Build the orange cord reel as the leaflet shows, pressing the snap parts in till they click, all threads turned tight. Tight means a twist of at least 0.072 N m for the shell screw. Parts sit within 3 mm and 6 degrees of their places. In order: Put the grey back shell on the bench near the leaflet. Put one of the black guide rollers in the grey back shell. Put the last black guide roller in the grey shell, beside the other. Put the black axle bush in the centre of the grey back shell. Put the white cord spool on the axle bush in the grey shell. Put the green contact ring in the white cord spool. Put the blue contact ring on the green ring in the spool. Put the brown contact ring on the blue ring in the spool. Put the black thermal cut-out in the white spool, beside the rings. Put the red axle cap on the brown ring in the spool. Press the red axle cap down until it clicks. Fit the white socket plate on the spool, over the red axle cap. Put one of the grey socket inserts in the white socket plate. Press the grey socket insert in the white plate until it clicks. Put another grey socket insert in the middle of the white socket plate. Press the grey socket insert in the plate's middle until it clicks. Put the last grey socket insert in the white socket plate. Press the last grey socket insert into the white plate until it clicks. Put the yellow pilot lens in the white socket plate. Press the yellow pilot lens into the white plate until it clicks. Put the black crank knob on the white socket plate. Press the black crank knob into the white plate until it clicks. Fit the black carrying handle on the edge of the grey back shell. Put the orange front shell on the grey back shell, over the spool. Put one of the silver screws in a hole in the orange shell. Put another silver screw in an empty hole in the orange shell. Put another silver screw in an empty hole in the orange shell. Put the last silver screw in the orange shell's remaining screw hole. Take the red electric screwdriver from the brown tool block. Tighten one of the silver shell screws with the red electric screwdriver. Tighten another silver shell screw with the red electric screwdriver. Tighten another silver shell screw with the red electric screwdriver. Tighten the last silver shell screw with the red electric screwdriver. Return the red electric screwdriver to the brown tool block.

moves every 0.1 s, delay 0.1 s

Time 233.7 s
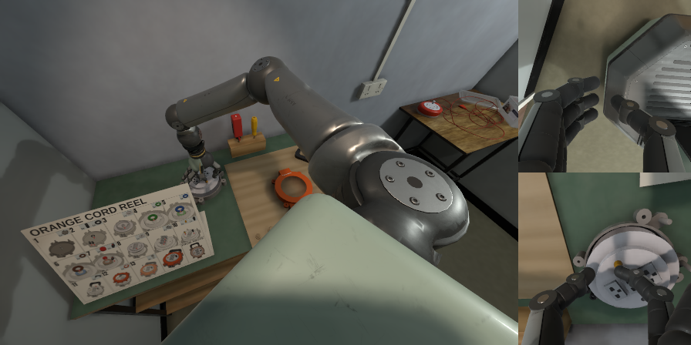C552 R446660369507600502406507467022t500479645i523602629m500519647r477603629e505552357 L436775191500600500571500571013t500517645i523485647m500485647r477485647e417629186 E454552

R501504501
R501506500
R500506499
R501507499
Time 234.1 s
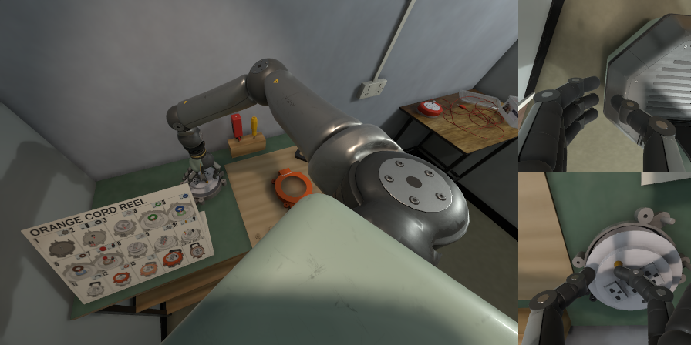C552 R446661370507600502406507467021t500479645i523602629m500518646r477603629e505553357 L436775191500600500571500571013t500517645i523485647m500485647r477485647e417629186 E454552

R501509500
R502510500
R503510500m500507503
R504510501m500509504
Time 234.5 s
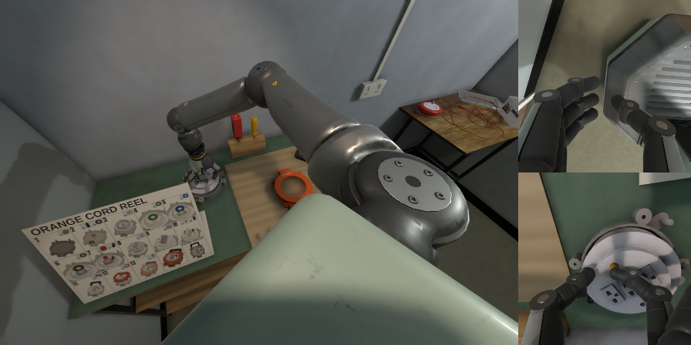C552 R445663370506600502406507467016t500479645i523602629m500513643r477603629e504554358 L436775192500600501571500571013t500517645i523485647m500485647r477485647e417629187 E454552

R504507501m500511505
R505500501m500513507
R504492501m500514507
R502487500m500514506
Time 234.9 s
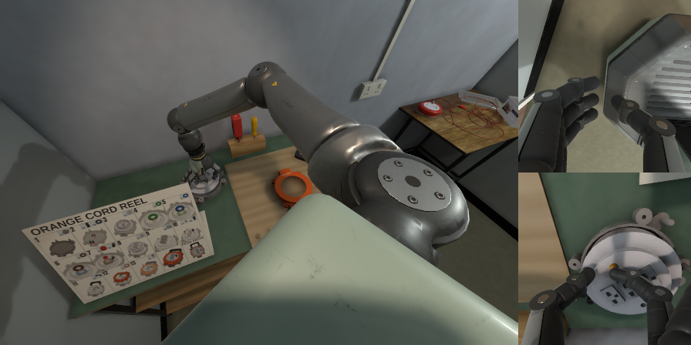C552 R445663370507600502406507467017t500479645i523602629m500514644r477603629e504554358 L436775192500600500571500571013t500517645i523485647m500485647r477485647e417629186 E454552

R501486499
R501490499m500499499
R501495499m500493497
hold
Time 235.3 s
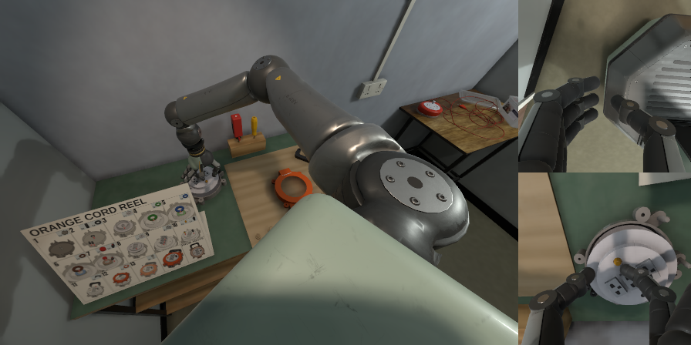C552 R446658370507600502406507467030t500479645i523602629m500527649r477603629e506551357 L436775191500600500571500571013t500517645i523485647m500485647r477485647e417629186 E454552

Rm500495498
R502499499t500498500m500500499
R508493498t500497500m500502500
R516487497
